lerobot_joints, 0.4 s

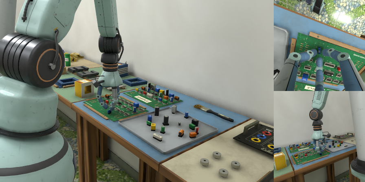R joints -36 20 130 -16 22 -39, 267 214 36, 0 0 -100, 2 100 0, 16, tips 0 -16 147, 14 8 146, -14 8 147. Torso joints 222. Base. Camera -108 -641 411, 48 82 -31, 87 -49 3
{"j1.pos": -35.7, "j2.pos": 20.4, "j3.pos": 130.3, "j4.pos": -15.5, "j5.pos": 22.2, "j6.pos": -39.3, "grip.pos": 11, "thumb_x.pos": 0.0, "thumb_y.pos": -15.8, "thumb_z.pos": 146.8, "index_x.pos": 14.2, "index_y.pos": 8.3, "index_z.pos": 146.3, "middle_x.pos": -13.7, "middle_y.pos": 8.1, "middle_z.pos": 146.6, "t1.pos": 222.0, "forward.pos": 0.0, "left.pos": 0.0, "turn_left.pos": 0.0}

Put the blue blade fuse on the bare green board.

{"j1.pos": -35.6, "j2.pos": 22.2, "j3.pos": 130.2, "j4.pos": -16.6, "j5.pos": 20.6, "j6.pos": -38.5, "grip.pos": 11, "thumb_x.pos": 0.0, "thumb_y.pos": -16.0, "thumb_z.pos": 146.9, "index_x.pos": 14.1, "index_y.pos": 8.2, "index_z.pos": 146.4, "middle_x.pos": -13.5, "middle_y.pos": 8.2, "middle_z.pos": 146.6, "t1.pos": 222.0, "forward.pos": 0.0, "left.pos": 0.0, "turn_left.pos": 0.0}
